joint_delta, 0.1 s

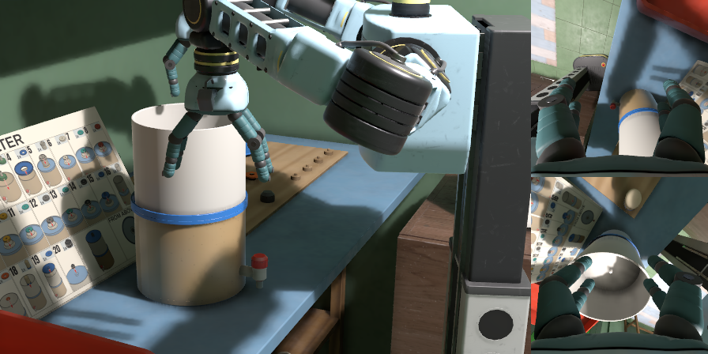R joints 109 25 -82 101 -70 101 64, 403 -38 340, 1 1 -100, -97 -25 -1, 73, tips 18 -44 131, 19 45 131, -19 44 131, -19 -46 131. L joints 137 81 -113 132 -69 102 49, 330 285 296, 0 -1 -100, 100 -5 0, 112, tips 18 66 131, 19 -66 131, -19 -66 131, -19 66 131. Torso joints 772. Base. Camera 182 1366 640, 7 -95 -31, -100 -8 1

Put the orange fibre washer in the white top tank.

R503643480601509498454480t500512500i500489500m500488500r500511500 L501500501499501502499500i500500500m500500500r500500500 T499 B500500500
